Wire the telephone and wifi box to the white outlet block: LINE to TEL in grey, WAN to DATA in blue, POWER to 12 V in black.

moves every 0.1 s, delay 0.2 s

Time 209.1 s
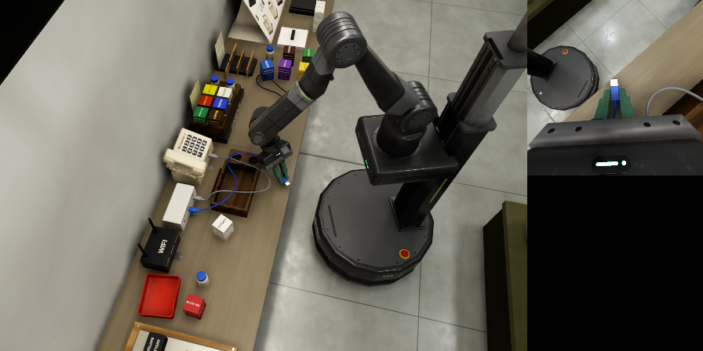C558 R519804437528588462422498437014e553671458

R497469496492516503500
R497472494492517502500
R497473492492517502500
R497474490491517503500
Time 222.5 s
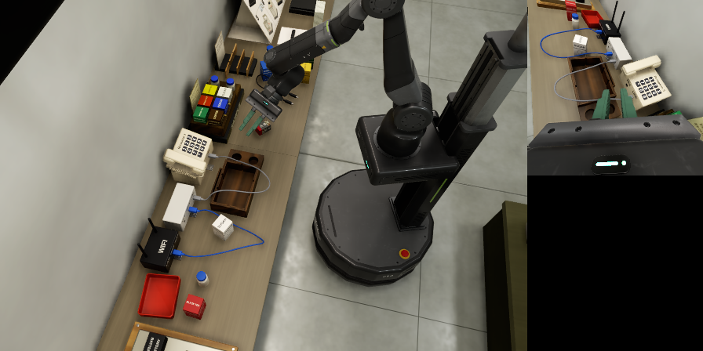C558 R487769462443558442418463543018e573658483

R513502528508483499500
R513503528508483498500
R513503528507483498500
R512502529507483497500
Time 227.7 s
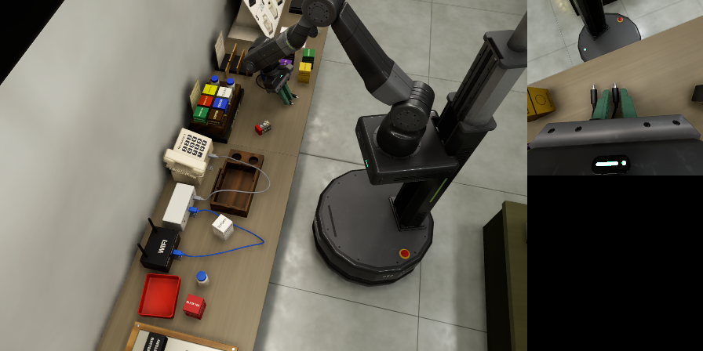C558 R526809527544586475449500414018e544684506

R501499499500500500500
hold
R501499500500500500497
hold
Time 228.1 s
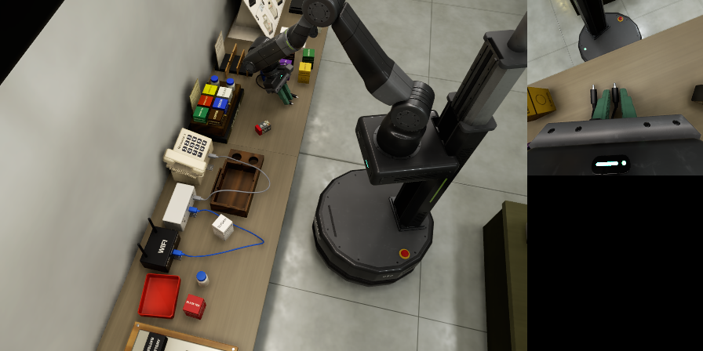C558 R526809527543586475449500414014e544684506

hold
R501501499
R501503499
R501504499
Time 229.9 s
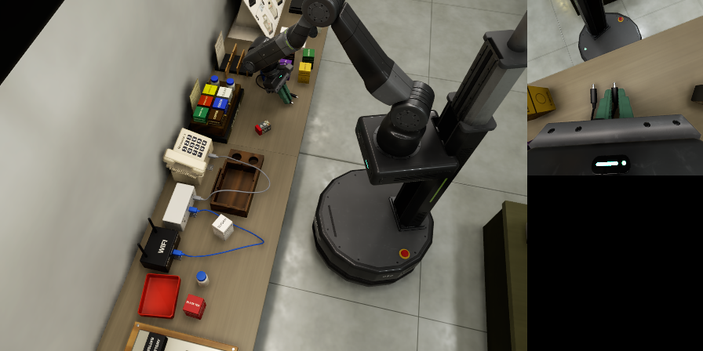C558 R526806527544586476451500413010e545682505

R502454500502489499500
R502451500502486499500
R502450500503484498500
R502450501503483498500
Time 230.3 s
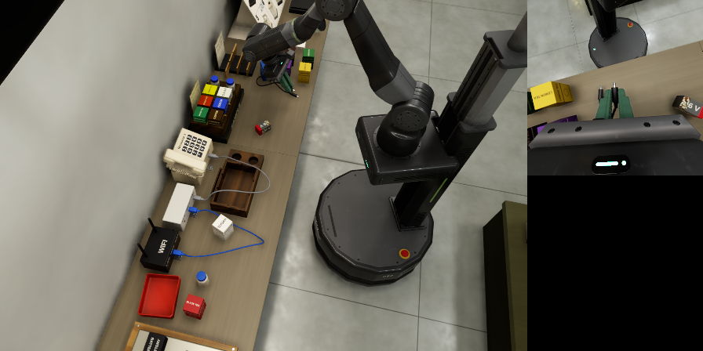C558 R526787527548587485466503406010e554672498

R502451501503483498500
R502451501503483498500
R501451501503483498500
R501452501503483498500
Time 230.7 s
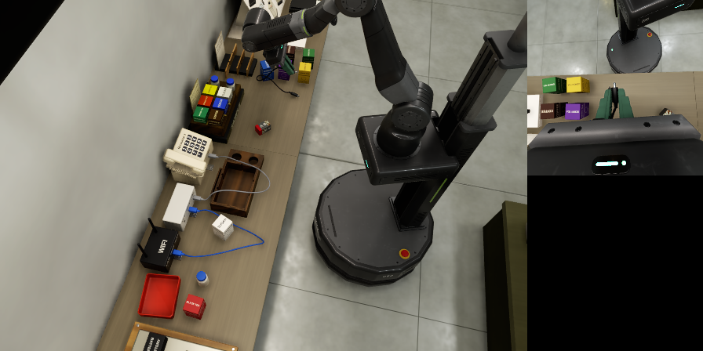C558 R527765528552585502491508401010e564663490

R502456501504485498500
R502461501504487498500
R501470501502490499500
R500480501501493499500
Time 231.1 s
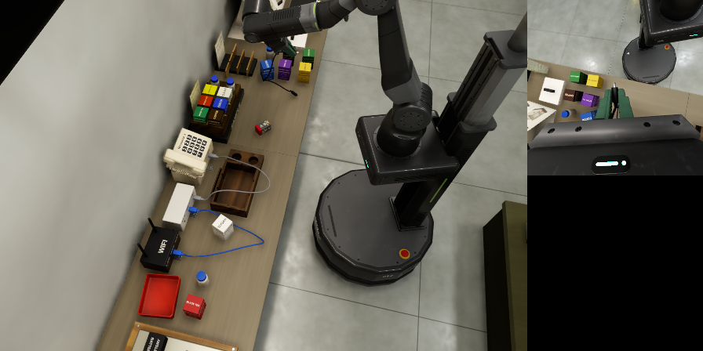C558 R527746528552583519514513402010e573658484

R501490500
R501497500501499500500
R501499500
hold
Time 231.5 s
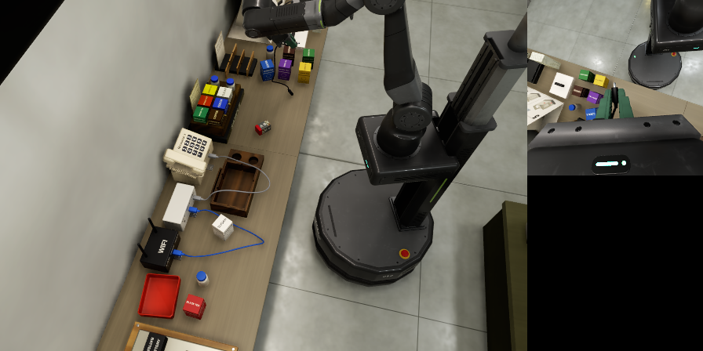C558 R527741529551583523521514403010e575657483

hold
R501493499500498500500
R501483500501494499500
R501471499503490499500
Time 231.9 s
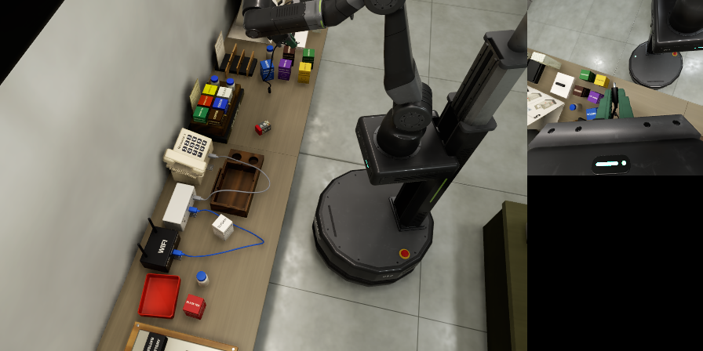C558 R527740529551583524522514404010e576656483

R500460498504487499500
R499455495504486499500
R498456492504485499500
R497460488504485499500
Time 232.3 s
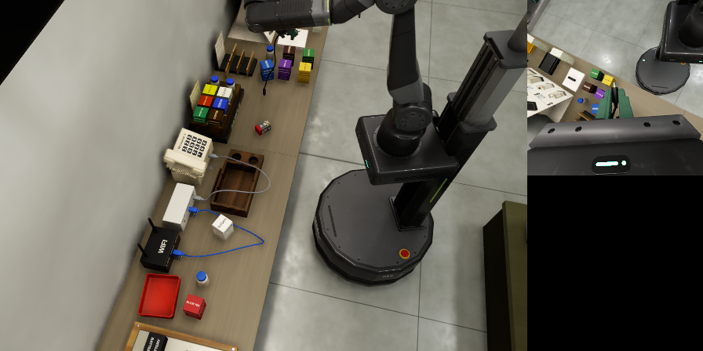C558 R526724528547581537539518410010e583653479

R495464483504486498500
R494469478503486498500
R492474474502486498500
R491478470502486498500
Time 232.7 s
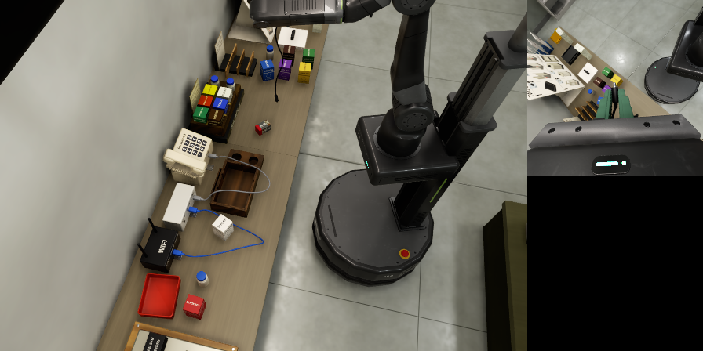C558 R524708521539577551559522422010e590651475

R489483466502485498500
R488488461501483498500
R487492457501482497500
R486495454502482497500
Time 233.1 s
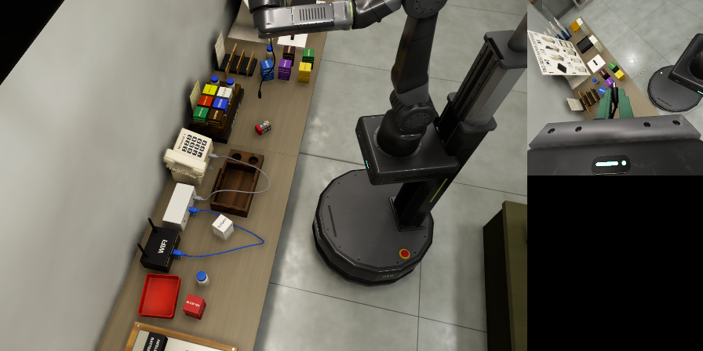C558 R518700506528575561576521439010e593650470

R485498453502482497500
R484500453501482496500
R484500453502482497500
R485499453502482498500
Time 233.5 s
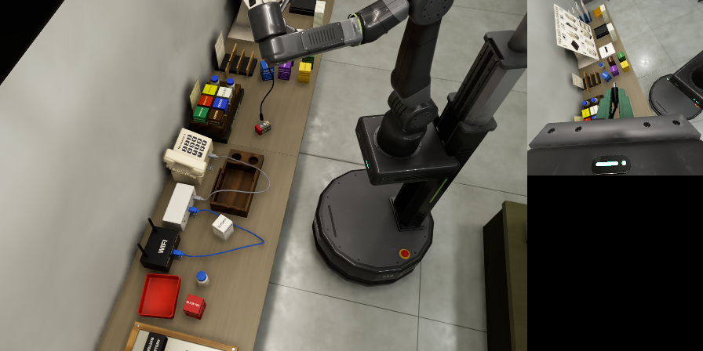C558 R511699485514571569591518463010e592651464

R486499454502482498500
R485499454502481498500
R484500454502481498500
R485500454502482498500
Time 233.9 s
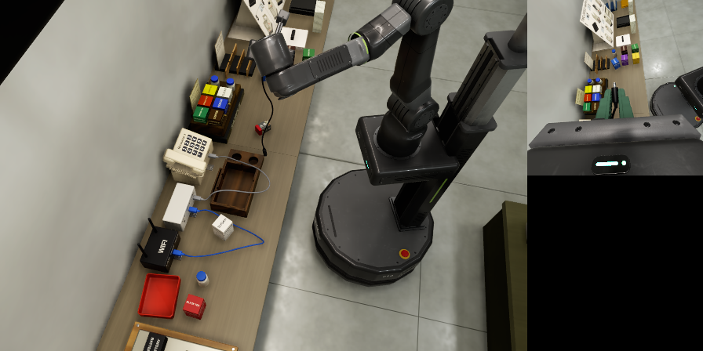C558 R504699464496569573598516490010e590652457

R485499453502482499500
R485499453503481499500
R484499453503481499500
R484499453503481499500
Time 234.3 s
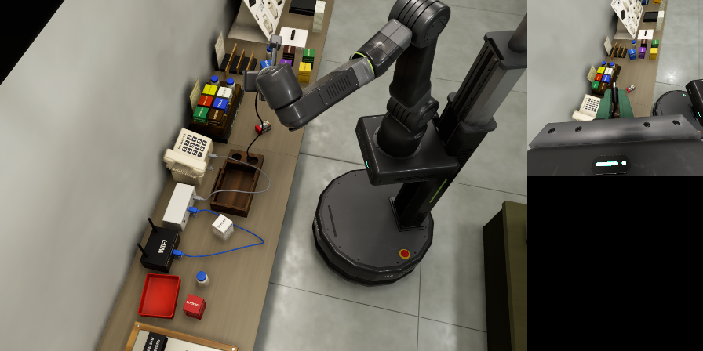C558 R497699443478566572597513519010e588655449

R485499453503481500500
R485499453503481500500
R485499453503481500500
R485499452503482500500
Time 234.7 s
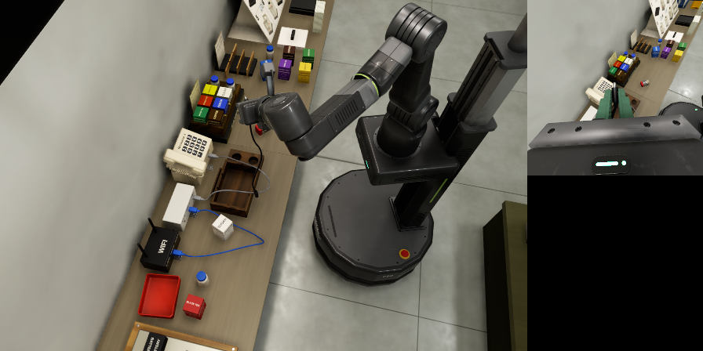C558 R490699422459563566588510546010e585658440

R485499452503482500500
R485498452503481500500
R485498453503481501500
R485498452503481502500
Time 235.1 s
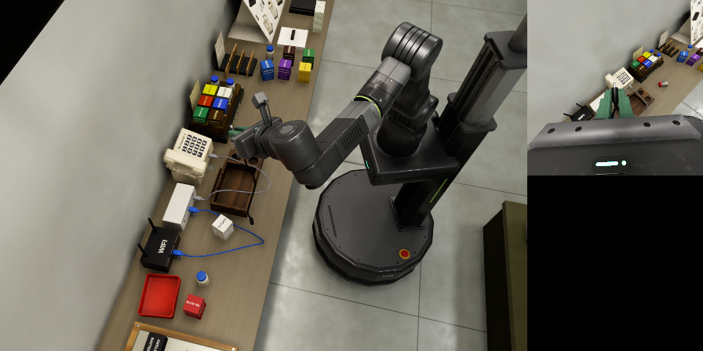C558 R483698400442560555572506569010e582663431

R485499452503481501500
R486499452503481501500
R486498452503481502500
R487497454503482503500
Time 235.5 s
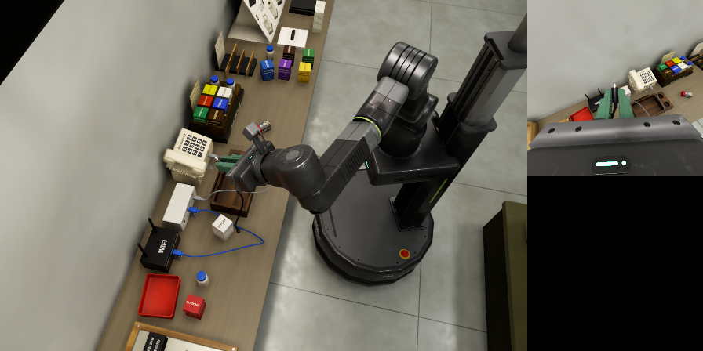C558 R476698378428557540550503587010e580669422

R488498458502484503500
R490499467502487503500
R493498477501490502500
R497498488501494501500
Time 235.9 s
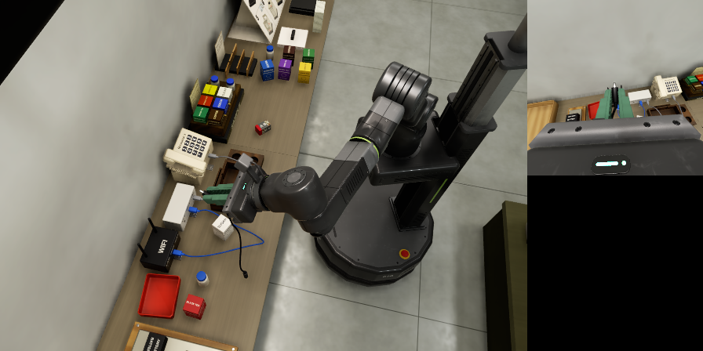C558 R470698359418552524528500596010e577675414

R500499497
hold
hold
hold
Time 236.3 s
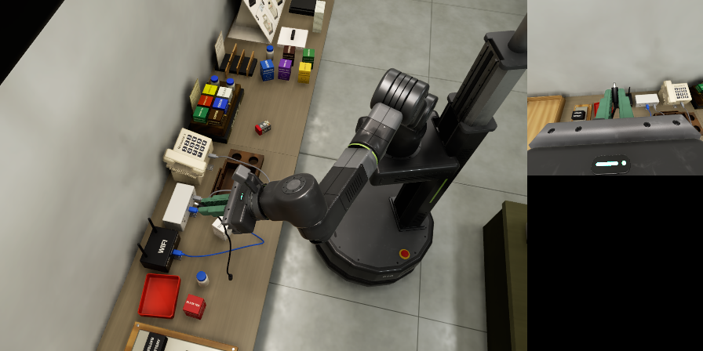C558 R469698355416551520523499597010e577676413

hold
R501498503
R501498504
hold
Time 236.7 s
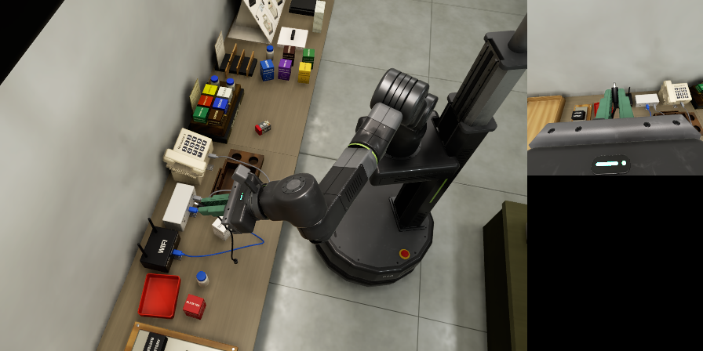C558 R469698356417551520523499597010e577676413

hold
hold
hold
hold
